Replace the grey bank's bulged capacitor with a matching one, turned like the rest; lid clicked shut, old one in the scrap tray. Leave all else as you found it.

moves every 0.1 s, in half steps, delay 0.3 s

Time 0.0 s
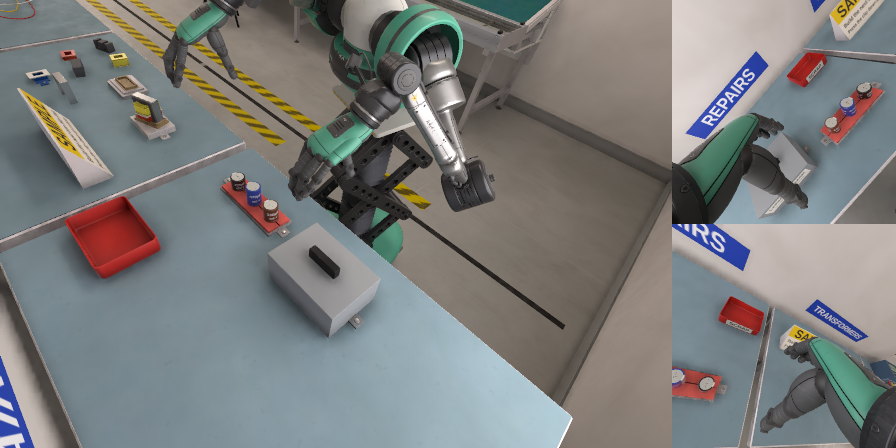C548 R442594429501600500411501455096t515488623i521606624m504606625r487607622l472604602e441563521 L508608374500600500589500546096t515512623i521394624m504394625r487393622l472396602e587621391

hold
B500503503
B501511509
B501522518
B501533527
B501542535
L506502493 B501549541
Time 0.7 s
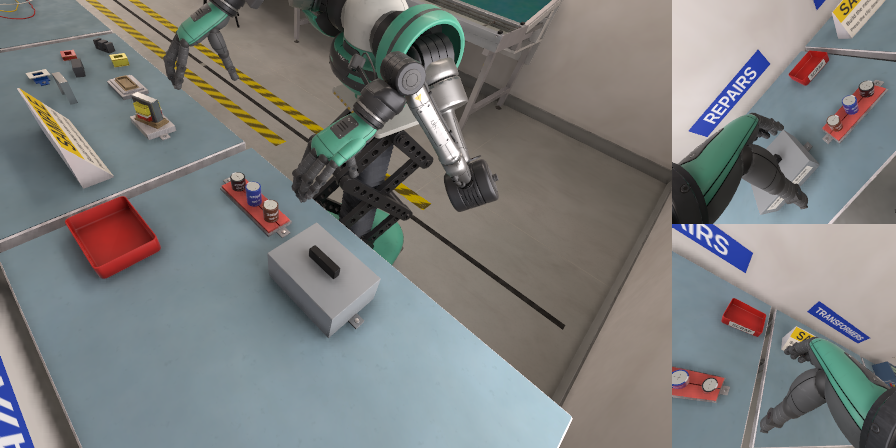C548 R445593424501600499412501453096t515488623i521606624m504606625r487607622l472604602e442563514 L512608370500600499588500548096t515512623i521394624m504394625r487393622l472396602e592621388

B501553545
R502498500 B501554547
B501554546
B501551544
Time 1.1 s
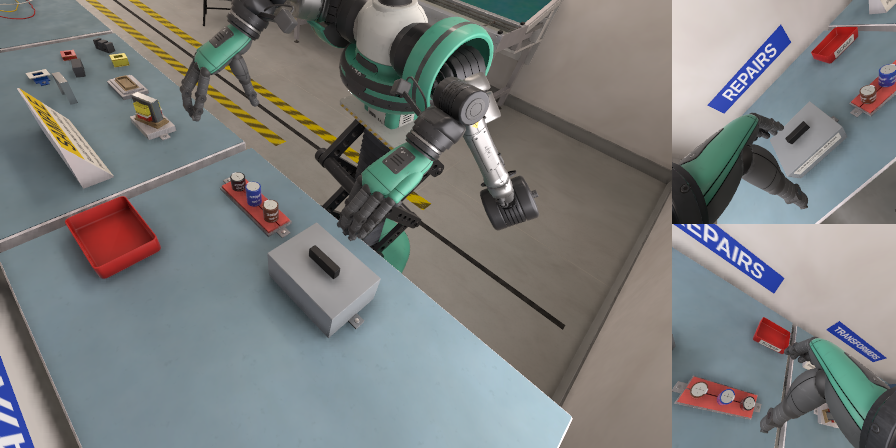C548 R461594398501600500417501444096t515488623i521606624m504606625r487607622l472604602e447563493 L533608351500600500583500556096t515512623i521394624m504394625r487393622l472396602e607621380

B501546539
B501539533
B501530525
B501519517
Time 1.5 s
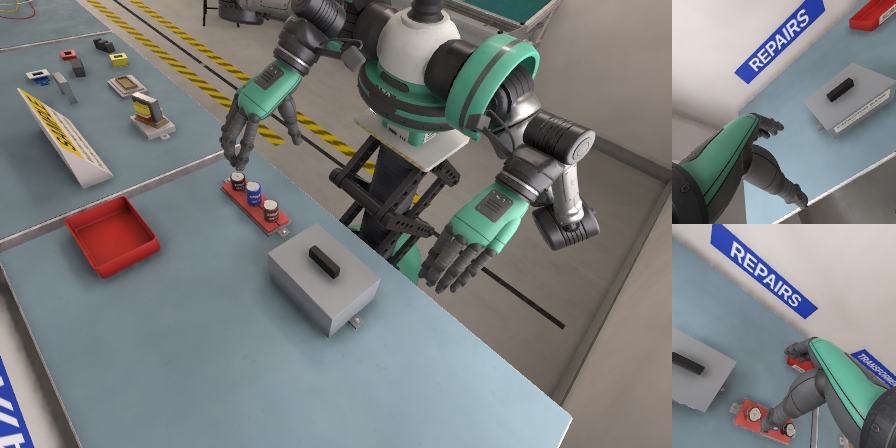C548 R488594365501600501426501433096t515488623i521606624m504606625r487607622l472604602e462563453 L566608329500600500573500568096t515512623i521394624m504394625r487393622l472396602e638621367

hold
hold
hold
B500501501
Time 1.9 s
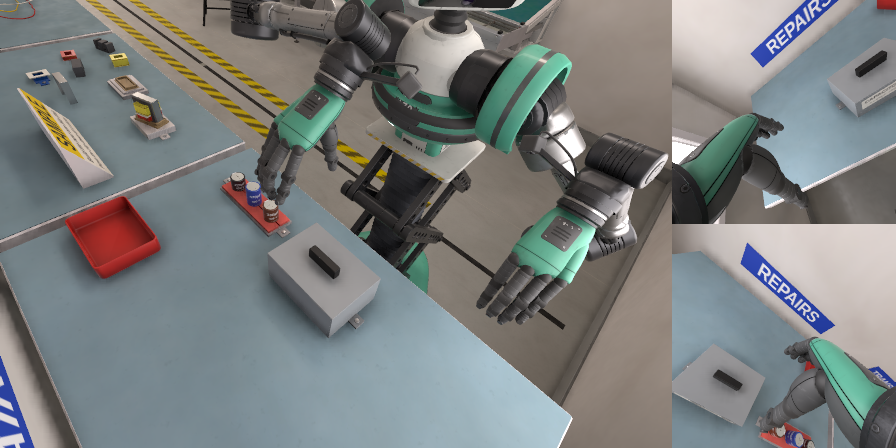C548 R500594354500600501430501429096t515488623i521606624m504606625r487607622l472604602e469563442 L580608322499600500570500572096t515512623i521394624m504394625r487393622l472396602e648621364

Ri501500500r500492501l500499501
Ri502500500m501500500r500462496l502480507
Rm502500500r502437471l505448498
Ri502500500m502500500r502447450l507438471
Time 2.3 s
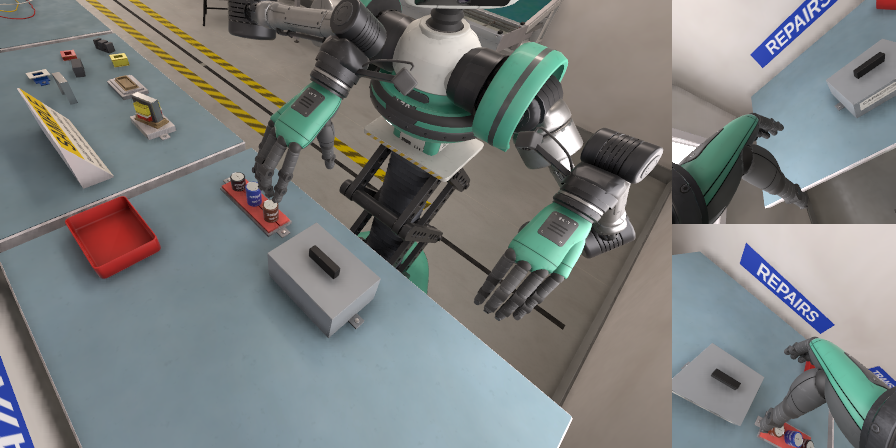C548 R498593355501600500430501429096t515488623i521606624m504606625r487606622l472604602e469563441 L578608323500600499570500572096t515512623i521394624m504394625r487393622l472396602e649621364

Rr502474451l505459452
Rr501495473l502486462
Rl500500482
hold
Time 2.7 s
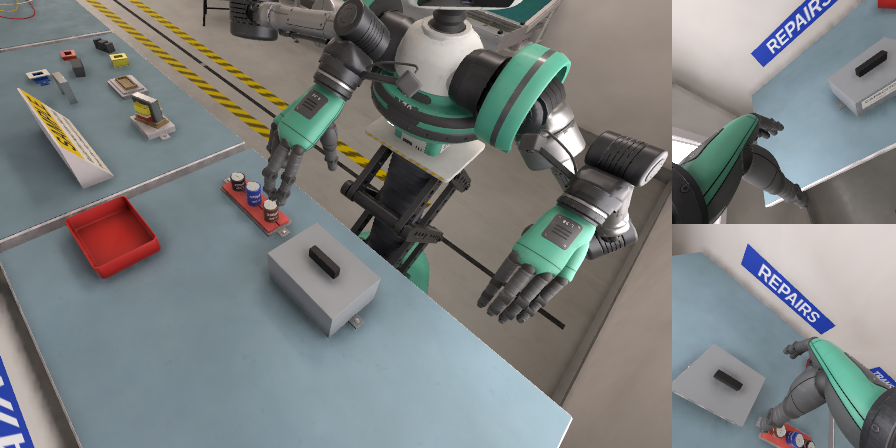C548 R499594355501600500430501429096t515488623i524605624m506606625r489541584l478543589e469563441 L579608323500600500570500572096t515512623i521394624m504394625r487393622l472396602e649621364

R497500505t500505501i500492501m500494500r500500498 L493500502t500495501i500505501m500506500r500506500l500504502e506492500
R490504514500498500500t500511501i500486501m500489500 L482500506t500489501i500511501m500511500r500511500l500508504e516478496
R478508530500496500500t500511501i500486500m500488500 L461504515t500489501i500512501m500512500r500512500l500508504e518464486
R463516548500492500500t500512500i500489500m500488500 L436508523500502500500t500487500i500512500m500512500r500512500
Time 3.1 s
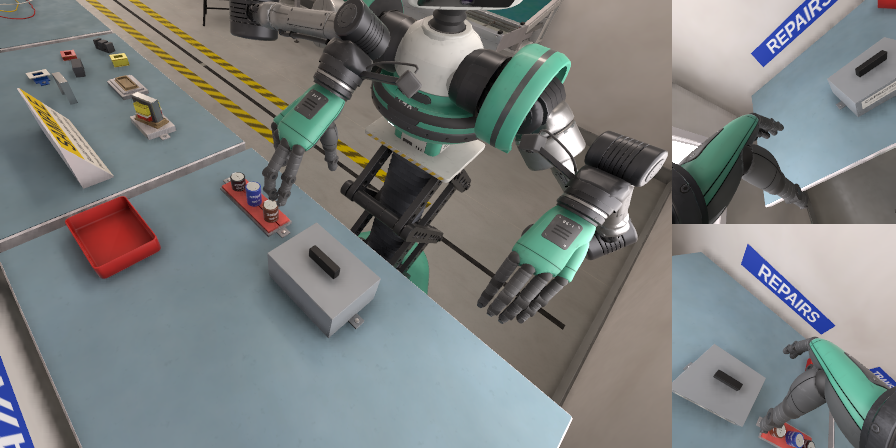C548 R499594354501600500430501429096t515488623i524605624m506606625r490540567l478539561e469563441 L579608322500600500570500572096t515512623i521395624m504394625r487393622l472396602e649621364

R449520563500490500500t500512500i500488500m500488500 L412508529t500488500i500511500m500512500r500512500l501506503
R440524574500488500500t500513500i500489500m500488500 L399508532500502500500t500488500i500511500m500512500r500512500l501510503e491418440
R445522571500490500500t500512500i500495500m500489500 L408508530t500487500i500511500m500512500r500512500l500514502e488404441
R459518556500492500500t500504500i500496500m500495500 L430506525t500489500i500511500m500512500r500512500l500514501e489412456
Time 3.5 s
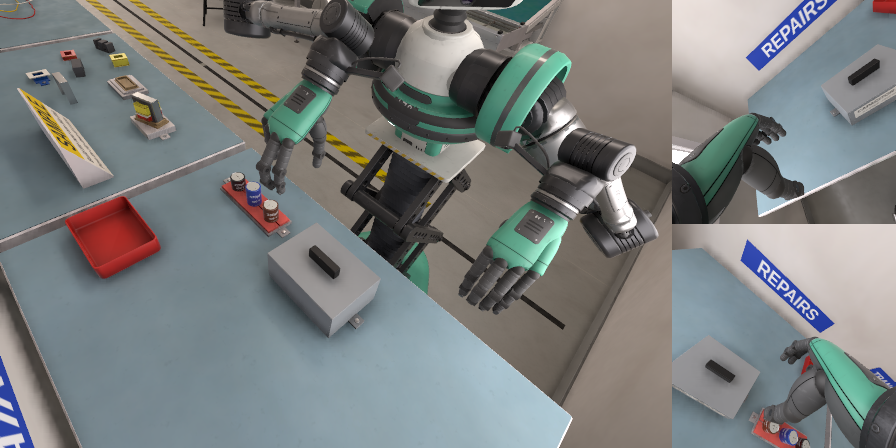C548 R494596362500600500433500426072t515502624i524588625m506591625r490540566l478539560e464565447 L569609326500600500570500571073t515497624i521410626m504409625r488409622l472404607e652614361

R471512542502494500500t500503500i500498500m500496500 L448506518t500490500i500512500m500512500r500512500l500511500e477448467
R474510537502494500500t500503500i500497500l501501499 L453504513t500492500i500506500m500505500r500505500l500505500e456502470
R469514542500494500500t499500500i500499500m500499500 L442506516t500498500i500505500m500504500r500504500l500504500e424552466
R452520558500492500500t500505500i500497500m500497500 L417508526500502502500t500497500m500502500l500504500e392564462
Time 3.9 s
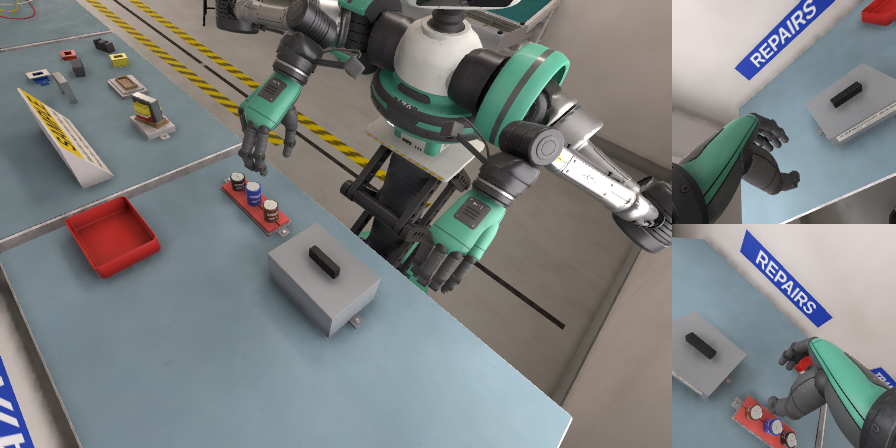C548 R483600375500600499438500422051t515514624i524579625m506580625r490540566l478539560e456570465 L552611332501600500571499571043t515482624i521424626m504424625r488424622l472421609e649595349

R442524572500490498500t500501500i500501500m501500500 L398510534500504500500t500495499i500505499m500503499e371558465
R442524572500488498500i500501500 L392510536t500499500i500501500m500501500l500501500
R454518560500490500500m500501500 L398512536498502500500t500499500i500499500l500501500
R471512542500494500500t500499500 L405516532498502501500t500501500
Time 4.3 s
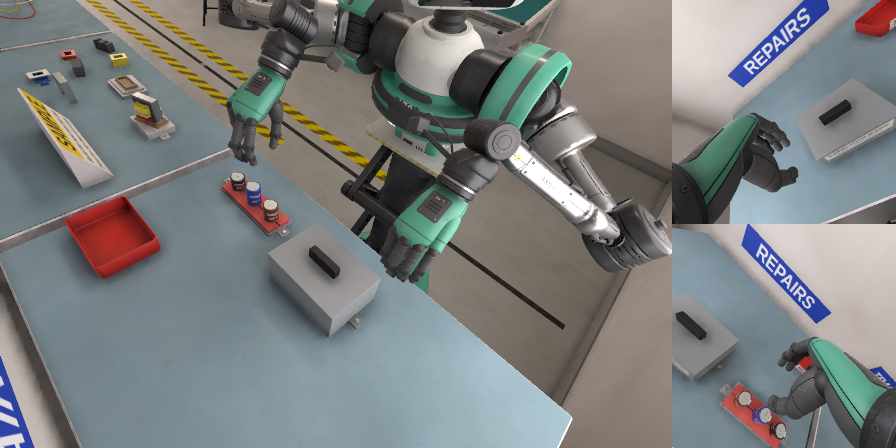C548 R474604388500600500443500418044t515517624i524576625m506577625r490540566l479539559e453574485 L535613337500600500571500570030t515476624i521431625m504430625r488430622l472427609e627604341

R484506523 L421526527
R494502509500498500500 L444536519500502500500
L466538512
L484536506
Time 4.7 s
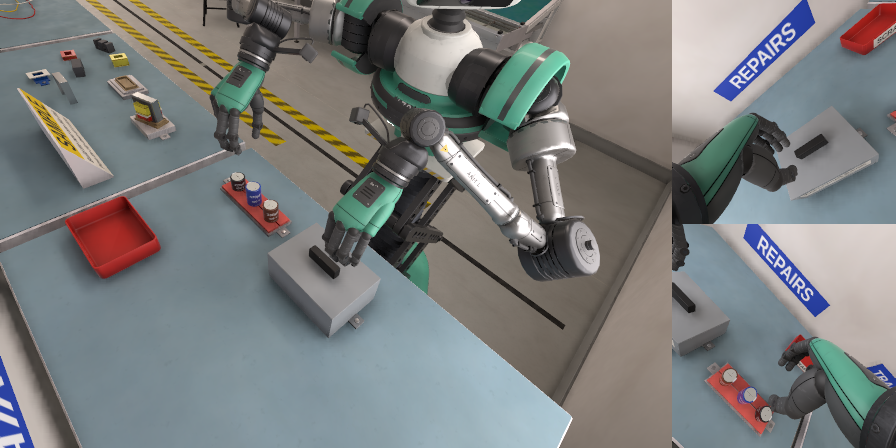C548 R467608398500600499447500415046t515516624i524578625m506578625r490540566l479539559e455577499 L515617344501600499572500569030t515476624i521431625m504431625r488430622l472428609e604610340

L493528502
hold
hold
hold
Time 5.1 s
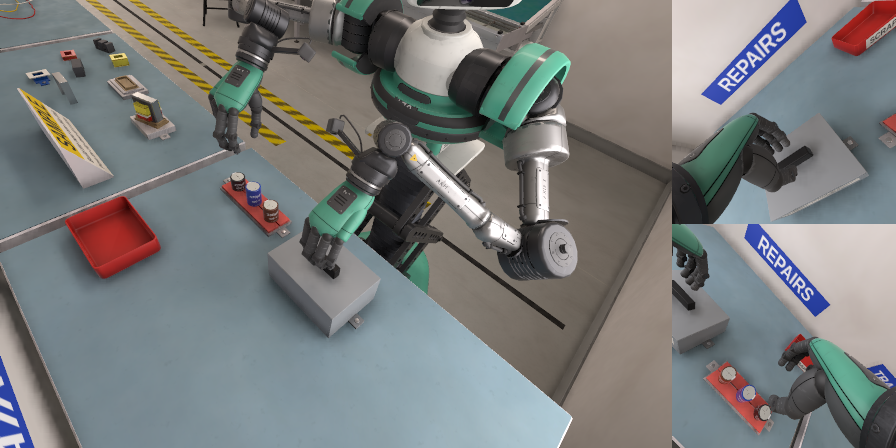C548 R466608398500600499448500415047t515516624i524578625m506578625r490540566l479539559e455577499 L510624345501600500573500569030t515476624i521431625m504431625r488430622l472428609e601612341

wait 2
L503506497
L504512493500498500500
L504522493
L503528495500498500500t500498500i500503500m500503500r500503500l500503500
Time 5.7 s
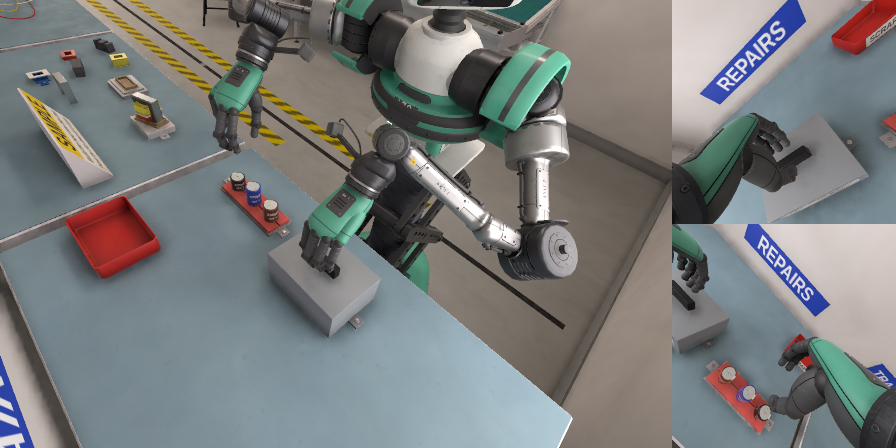C548 R466608398500600499448500415047t515516624i524578625m506578625r490540566l479539559e455577499 L510625345501600500573500569030t515476624i521431625m504431625r488430622l472428609e602613341

L502526499t500496500i500505500m500505500r500505500l500505500
L502518500i500505500m500505500r500505500l500505500
L502510500t500496500i500505500m500505500r500505500l500506500
Lt500497500i500505500m500505500r500505500l500506500
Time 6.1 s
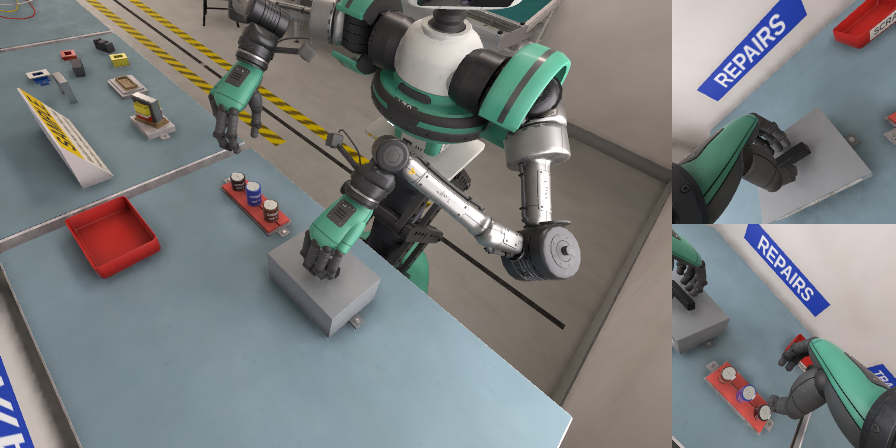C548 R467608398500600499448500415047t515516624i524578625m506578625r490540566l479539559e455577499 L510630344501600500572500569028t515475624i521432625m504432625r488431622l472430609e604614342

Lt500497500i500505500m500505500r500505500l500506500
Lt500497500i500506500m500505500r500505500l500506500
Lt500496500i500501499m500500499r500501500l500506500
Lt500496500i500500499m500499499l500506500
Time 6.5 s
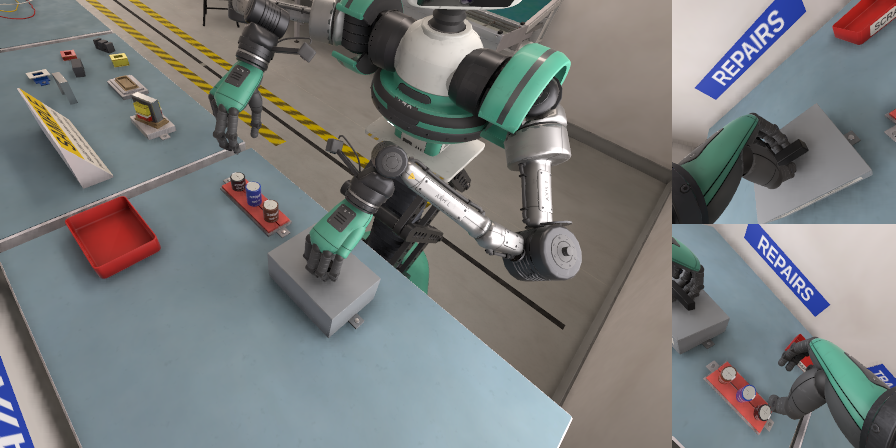C548 R467608398500600499448500415047t515516624i524578625m506578625r490540566l479539559e455577499 L511632344501600500572500570017t515470624i521438626m504438626r488438622l472437609e605615342

Lt500494498i500506498m500504498r500502499
L500498502t502480492i499516495m500509497r500504498
L500490500t504467484i499523491m500514495r501506498
L500482502t505463481i498524490r501506498
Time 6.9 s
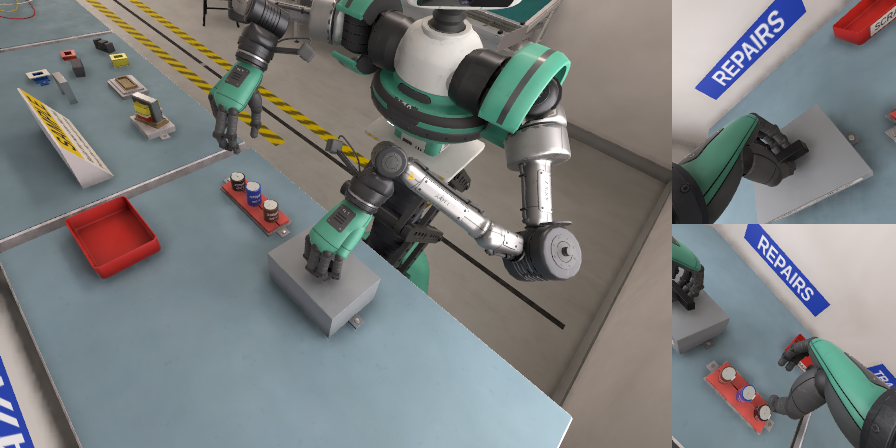C548 R467608398500600499448500415047t515516624i524578625m506578625r490540566l479539559e455577499 L511632344501600500572500570013t515467624i521439625m504438625r487439622l472445610e605615342

L501474502m501513494
L501464504t504462480
L501458504m501512495r500505498
L500448498i494523489
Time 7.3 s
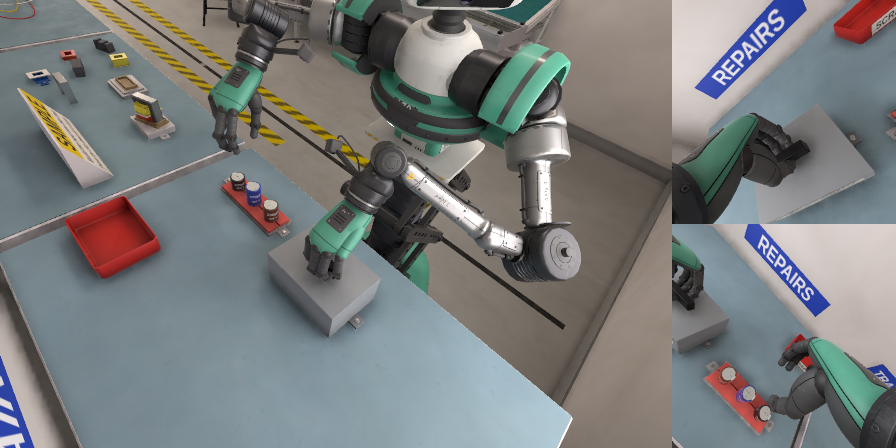C548 R466608397500600500448500415047t515516624i524578625m506578625r490540566l479539559e455577499 L510631343501600500572499570010t517467624i526442625m503442625r488441621l472446609e605615342

L507434487e487470484
R502500499 L519428474
R508500494 L539450452
R517502484 L558478432
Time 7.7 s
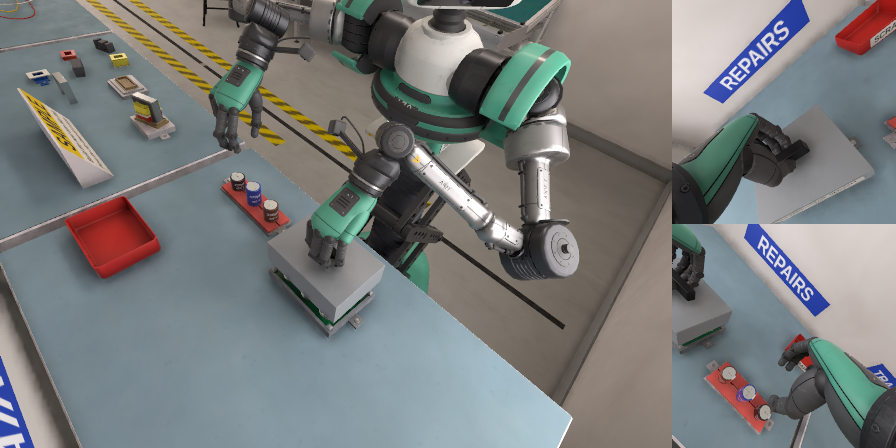C548 R466608398500600499448500415047t515516624i524578625m506578625r490540566l479539559e455577499 L511621343500600500572500569010t517466624i522441626m503442626r488442621l472446609e602613341

R532506465 L568494420t503464481i500526488r500501500
R546508450 L568498418
R557512438 L566500418
R563514431 L566498418
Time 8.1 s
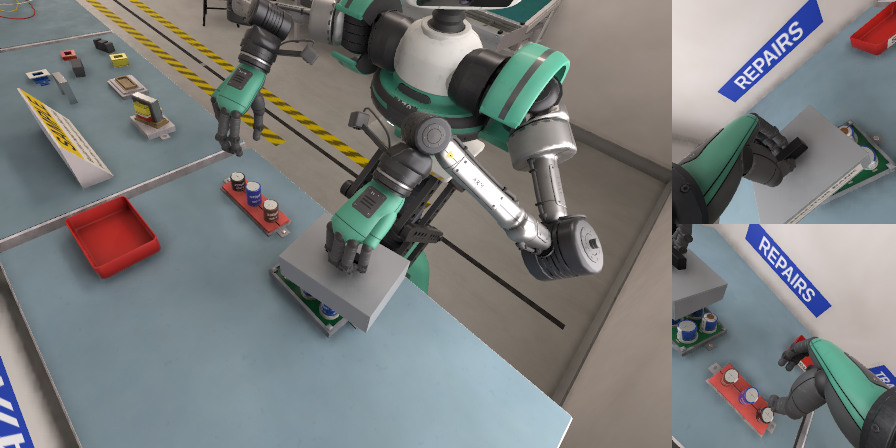C548 R469608395501600499447500415047t515516624i524578625m506578625r490540566l479539559e454577497 L520613333501600500572500569009t517465623i519440626m503442625r488444620l472446609e608607338

R566514428 L566496420t502464481m502512494r501503499
R565512430 L566498420
R560510435 L568498420
R552510443 L565498422
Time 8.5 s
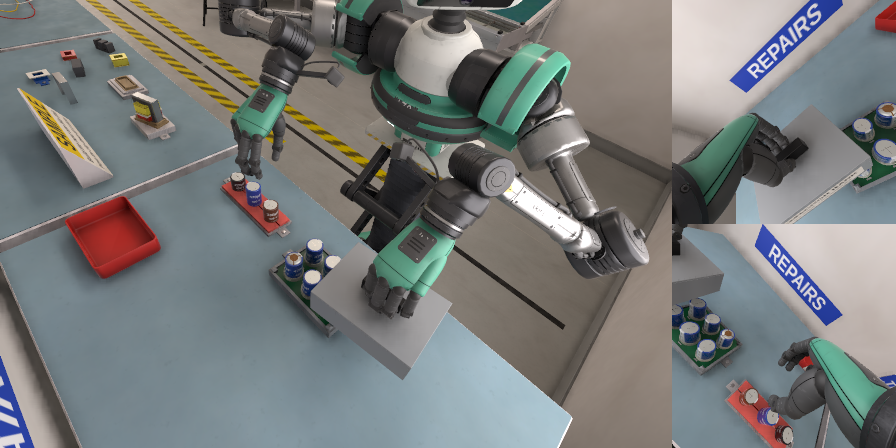C548 R482611380500600500448500415047t515516624i524578625m506578625r490540566l479539559e454577475 L535613313501600500572500569009t517466623i521441626m504442626r488443621l472446609e629602340

R537506460 L560498426e544468513
R522504477 L554498435
R510500492 L540496455
L523498473
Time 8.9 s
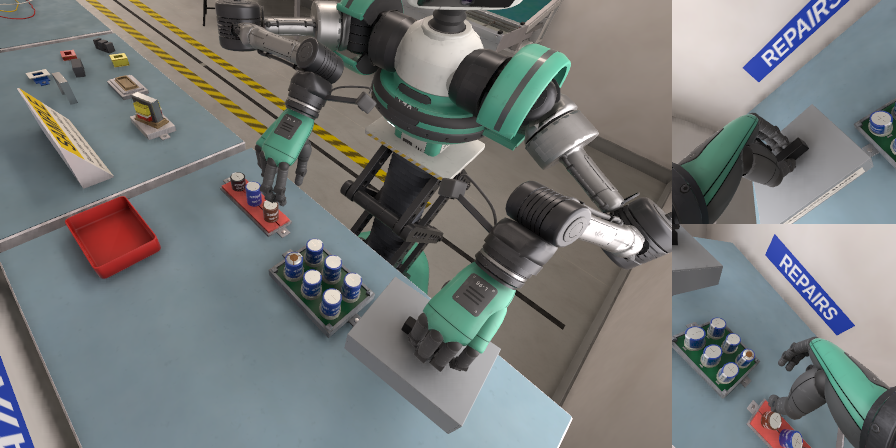C548 R492613368500600500448500415047t515516624i524578625m506578625r490540566l479539559e457577461 L547613298501600500572500569009t517466623i521441626m505442626r488443621l472446609e637598342

L509496488
R500500500 Lt501464481
R500500500
hold
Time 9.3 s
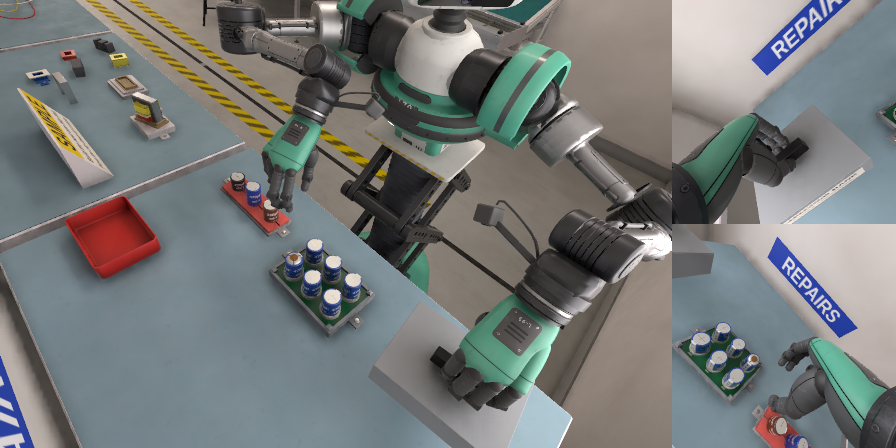C548 R494614367500600500448500415047t515516624i524578625m506578625r490540566l479539559e458577457 L555613289501600500572500569009t517466623i521441626m505442626r488443621l472446609e642593344

hold
hold
R500498502 L500498502
L499498504
R500498502
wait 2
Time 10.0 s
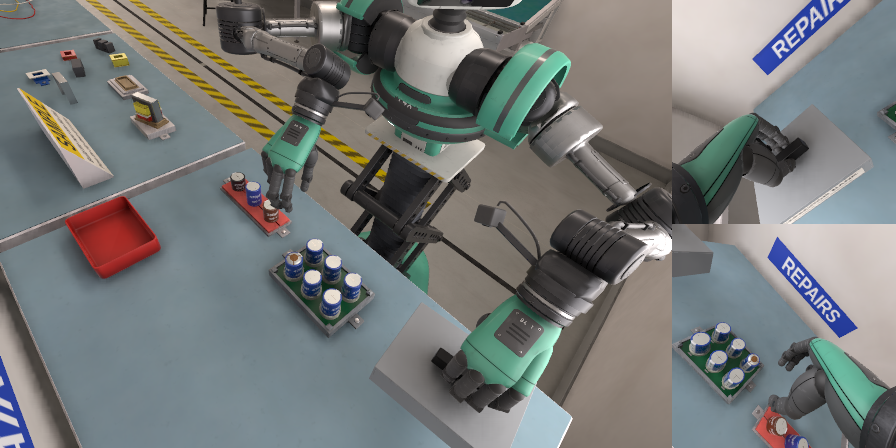C548 R494614367500600500448500415047t515516624i524578625m506578625r490540566l479539559e458577457 L555613289501600499572500569009t517466623i521441626m505442626r488443621l472446609e642593344

L500498500
R501502496500498500500 Lt500464481r500502500
R501506488500492500500
R503518474500480500500
R505530458500466500500 Lt500464481r500504498
R507540448500456500500
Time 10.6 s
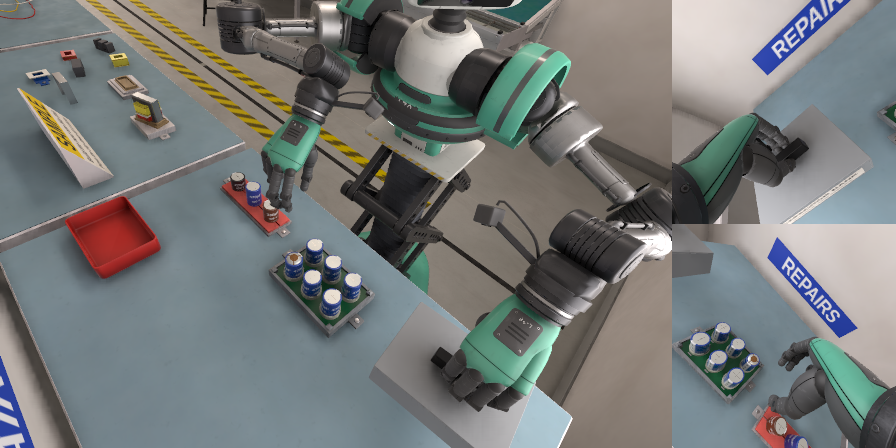C548 R494614366500600499448500415047t515516624i524578625m506578625r490540566l479539559e458577457 L555613290501600499572500569009t517466623i521441626m505442626r488443621l472446609e642593344

R506544446500450500500
R506544452498456500500
R503544464498472500500
R504540476498486500500
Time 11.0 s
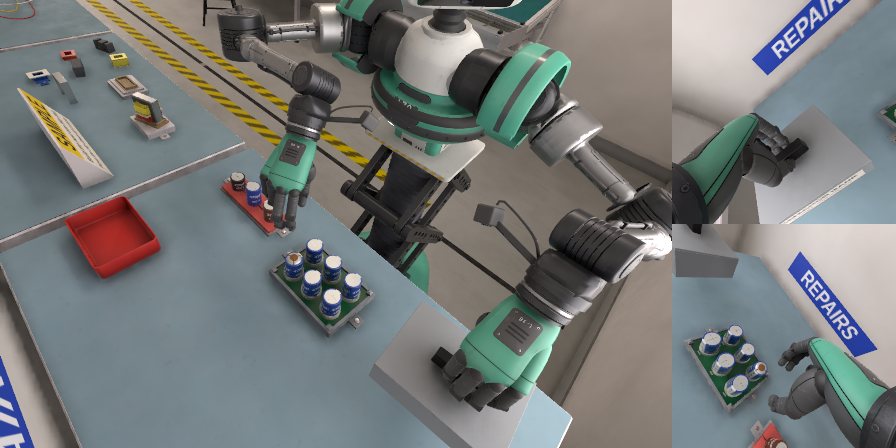C548 R495619358500600500468500405047t515516624i524578625m506578625r490540566l479539559e459580455 L555613290501600499572500569009t516466623i521441626m505442626r488443621l472446609e642593344

R501534488
R501522494
hold
hold
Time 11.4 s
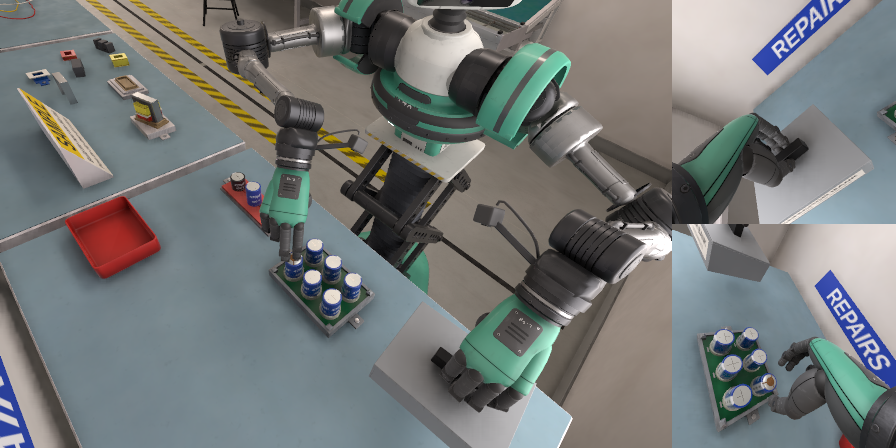C548 R496629350500600500490500401047t515516624i524578625m506578625r490540566l479539559e461585451 L555613289501600499572500569009t516466623i521441626m505442626r488443621l472446609e642593344

hold
R500512500
R500524500
R500536500
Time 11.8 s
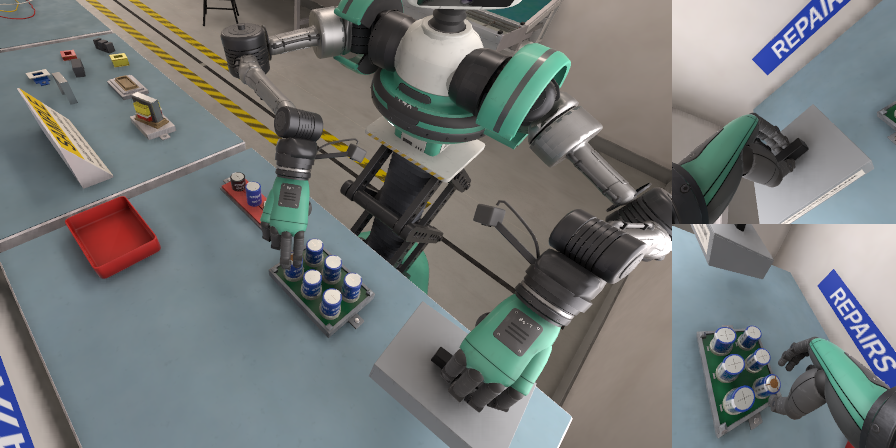C548 R496632349500600500490500400047t515516624i524578625m506578625r490540566l479539559e461587451 L555613290501600499572500569009t516466623i521441626m505442626r488443621l472446609e642593344

R498542500t500503500i500497500m500497500
R500540500t500505500i500495500m500495500
R500530500i500495500m500495500
R500516502t500504500i500495500m500495500
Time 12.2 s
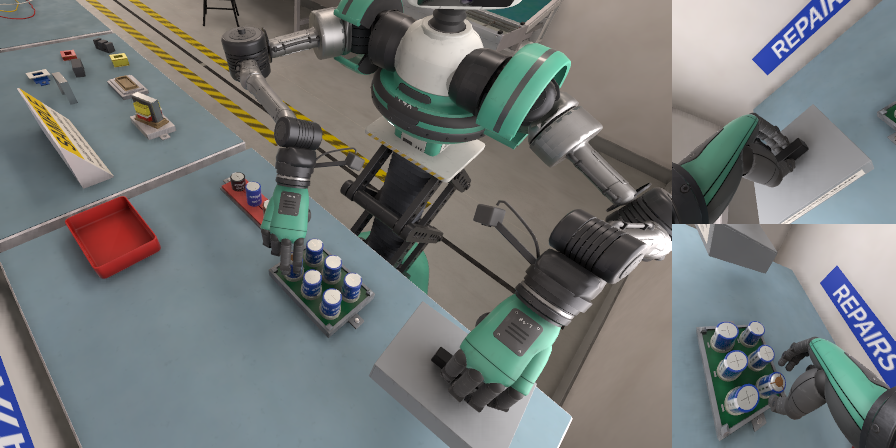C548 R496637349500600500490500400046t515516624i524578625m506578625r490540566l479539559e462588451 L555613289501600499572500569009t516466623i521441626m505442626r488443621l472446609e642593344

R500504502t500504500i500495500m500495500
Rt500504500i500495500m500495500
Rt500504500i500495500m500495500
Rt500499500i500495500m500499500
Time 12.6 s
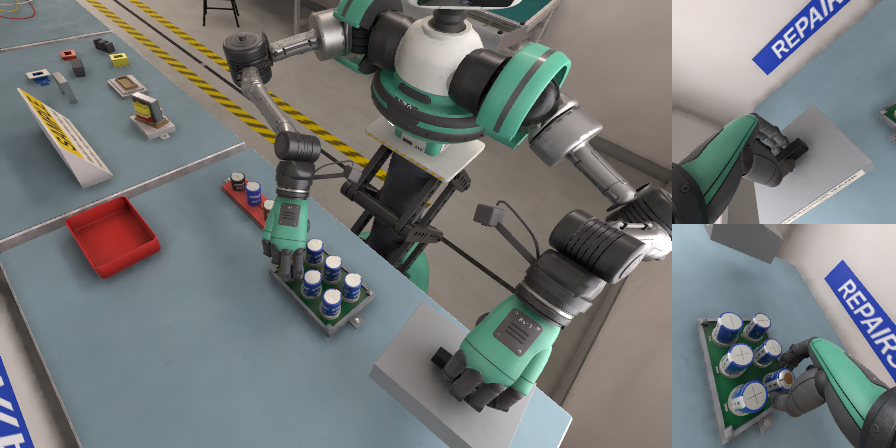C548 R496643349500600500490500400035t515521624i524571625m506571625r490540566l479539559e462591451 L555613289501600499572500569009t516466623i521441626m505442626r488443621l472446609e642593344

Rt501509498i499496499m500495498
Rt502527492i498488496m500487495r500501498l500500498
Rt505541482i497481493m499480491r500500497
R500490500t505544480i497479492m499479490r500500497l500500497
R500482500i497477492m499477490r500500497 Lt499464481i498527487r501503499
R500474500r500500497l501501498
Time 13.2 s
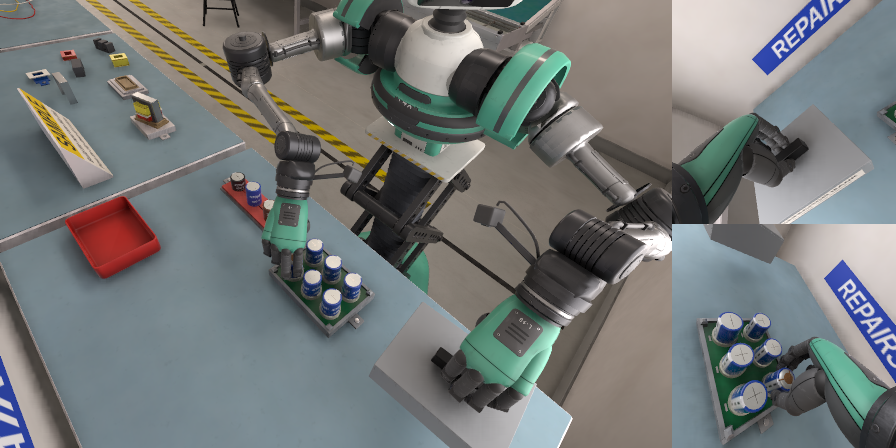C548 R496643349500600500490500400028t515525624i524567625m506568625r490540565l479540558e462591451 L555613289501600499572500569009t516466623i521441626m505442626r488443621l472446609e642593344

R502464500t506543479r500500497l501501498
R501450502r500500497l501501498
R497446505
R474444506498506500500r500501497l500500498
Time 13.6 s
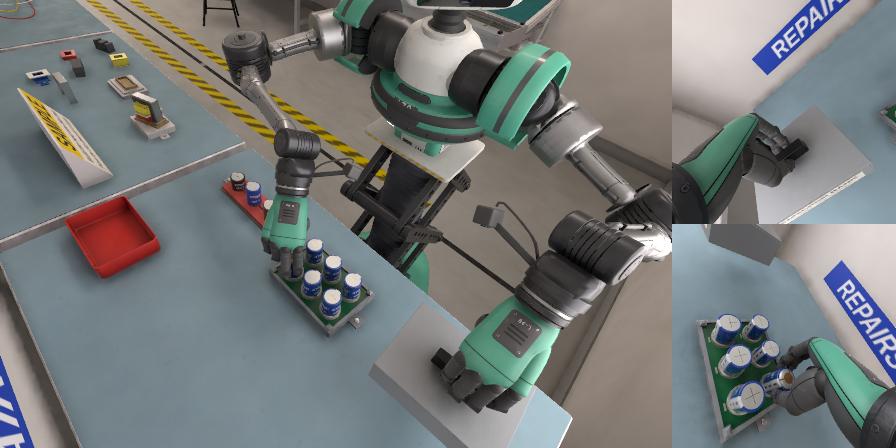C548 R496641349500600500490500400026t515525624i524566625m507567626r490540561l479540555e462591451 L554613289501600500572500569009t516466623i521441626m505442626r488442622l472446609e642594344

R448448511496512499500
R419466517495518497500i496477491l500500498
R402486520491522496500
R395500523491524496500i497477491r500501499l500501499
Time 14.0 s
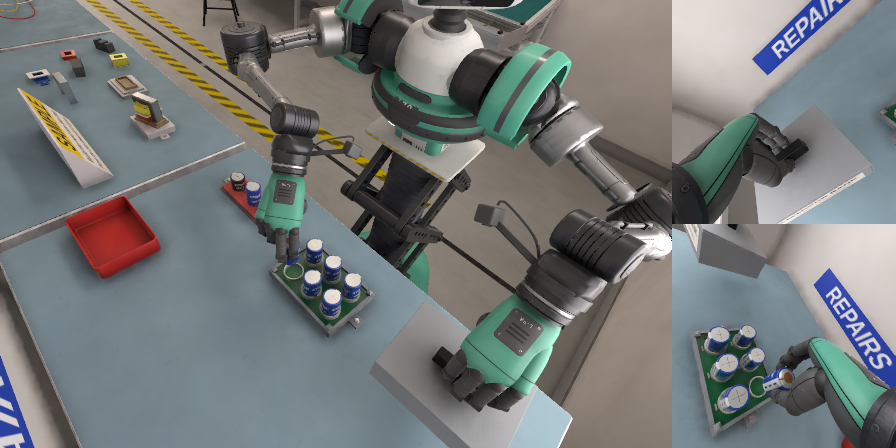C548 R490628350501600498486498401026t515526624i524566626m507568626r490541558l479541553e460585454 L555613289501600500572500569009t515466623i521441626m505442626r488442622l472446609e642593344

R395502523491526496500
R394500520491526496500
R396500521491524496500r499502499
R395502523490524498500
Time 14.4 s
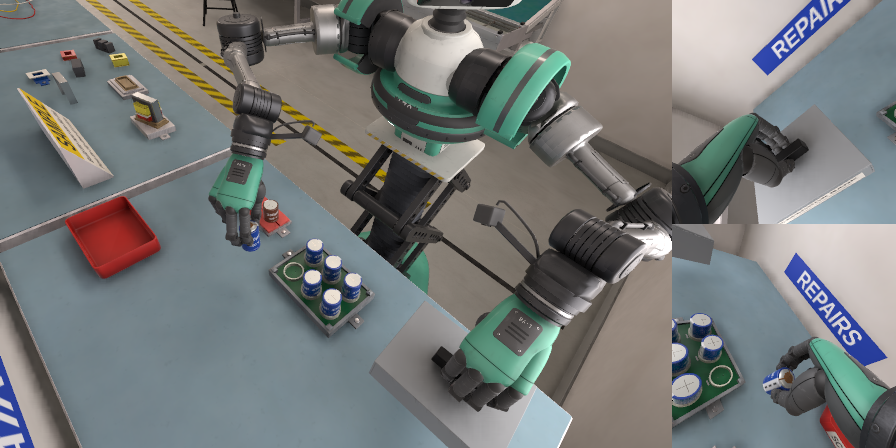C548 R469626355503600491469492405026t515526624i525566626m507568626r490541556l478541551e456586465 L554613290501600499572500569009t515466623i521441626m505442626r488442622l472446609e642593344

R395502523490524498500
R394500520490524498500
R396500521491524496500
R396500521491526496500
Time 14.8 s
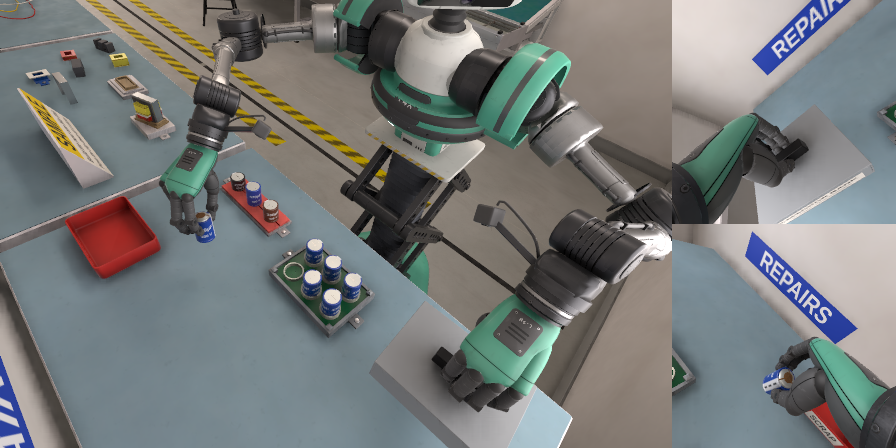C548 R450627358503599485455488412026t515526624i525566626m507568626r490543556l478542551e455587471 L555613289501600499572500569009t515466623i521441626m505442626r488442622l472446609e642593344

R396500521490526498500
R396500521490524498500
R400502522490524498500
R413508519490522498500 Lt501465482m500513493
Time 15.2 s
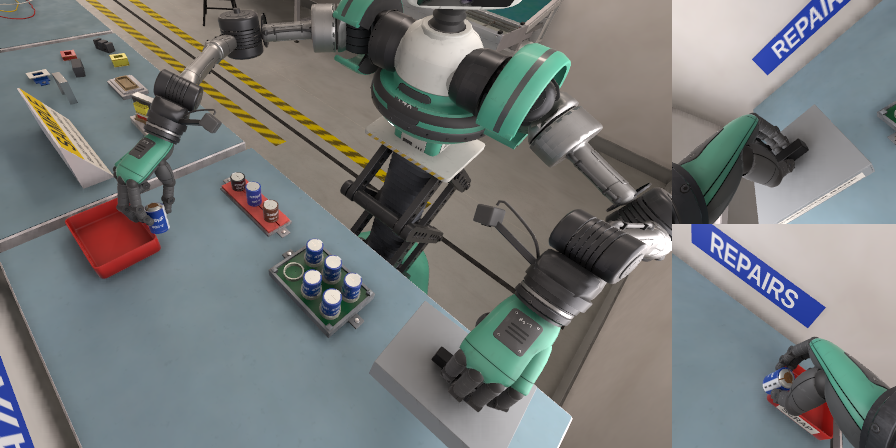C548 R428627363503597478439484422026t515526624i525566626m507568626r490543556l478542551e454588476 L555613289501600499572500569009t515466623i521441626m505442626r488442622l472446609e642593344

R431516513492518498500
R457522508496512499500
R481522503
R495514503
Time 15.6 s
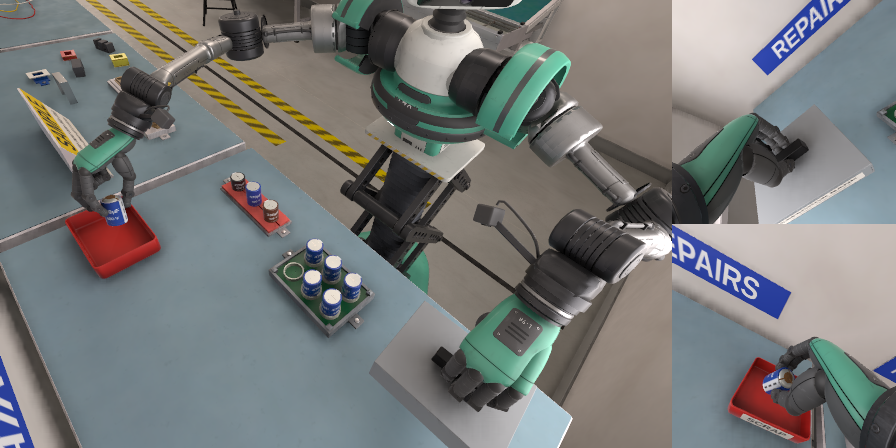C548 R406629367501596470426481435026t515526624i525566625m507568626r490543556l478542551e454589476 L555613290501600499572500569009t516466623i521441626m504442626r488442622l472446609e642593344

hold
hold
hold
R500508500t505537485i496481493m499481492 Lt499470487i498523490m501511495r500503499
